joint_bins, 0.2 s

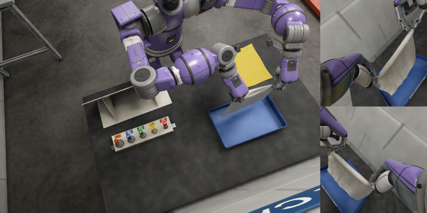R joints 121 18 -89 104 -117 84 -100, 501 56 285, 2 0 -100, 99 14 2, 0, tips 18 45 122, 24 58 126, 6 51 123, -10 43 56. L joints 83 62 -47 104 76 -72 9, 534 262 247, 2 -1 -100, -90 44 -2, 0, tips 16 -43 122, 24 -58 125, 6 -56 125, -10 -43 56. Torso joints 475. Base. Camera 713 -324 1092, -38 10 -92, 47 88 -10

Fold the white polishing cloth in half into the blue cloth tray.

128 128 128 128 128 128 128 0 128 128 128 128 128 128 128 128 128 128 128 128 128 128 128 128 128 128 128 0 128 128 128 128 128 128 128 128 128 128 128 128 128 128 128 128
